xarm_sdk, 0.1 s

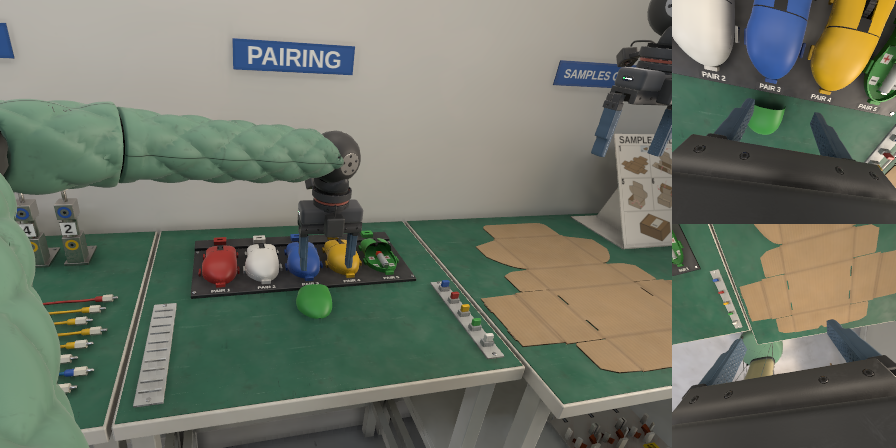R 643 -438 333, 0 0 -100, 0 -100 0, 110. L 787 19 66, 0 0 -100, -5 -100 0, 77. Base. Camera 123 217 494, 85 -27 -45, -26 -96 8
right.set_servo_cartesian([643.2, -437.8, 332.6, -179.9, 0.1, 0.1])
right.set_gripper_position(850)
left.set_servo_cartesian([787.1, 18.9, 66.2, 180.0, -0.1, -2.6])
left.set_gripper_position(595)
base.move(0.0, 0.0, 0.0)

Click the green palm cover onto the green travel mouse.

right.set_servo_cartesian([643.8, -438.4, 332.1, -179.8, 0.1, 0.0])
left.set_servo_cartesian([756.4, 42.9, 59.0, 180.0, 0.0, -3.3])
